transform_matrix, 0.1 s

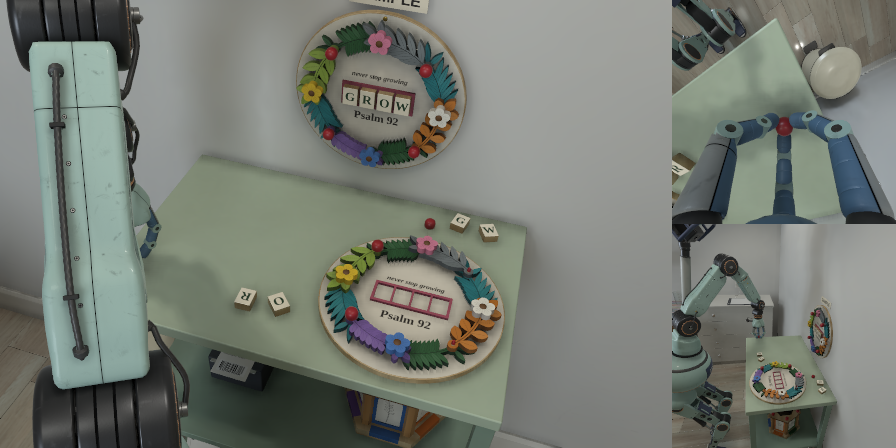R 360 255 35, 0 0 -100, 87 50 0, 15, tips 0 -15 147, 14 8 146, -14 8 146. Base. Camera -280 -272 812, 72 19 -67, 29 -96 4
matrix: -0.498 0.867 0.004 0.360 0.867 0.498 -0.003 0.255 -0.005 0.002 -1.000 0.035; gripper: 0.015; thumb: 0.000 -0.015 0.147; index: 0.014 0.008 0.146; middle: -0.014 0.008 0.146
base: 0.000 0.000 0.000

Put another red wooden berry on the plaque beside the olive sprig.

matrix: -0.498 0.867 0.003 0.373 0.867 0.498 -0.004 0.207 -0.005 0.001 -1.000 0.050; gripper: 0.000; thumb: 0.000 -0.006 0.142; index: 0.003 0.001 0.140; middle: -0.003 0.001 0.139
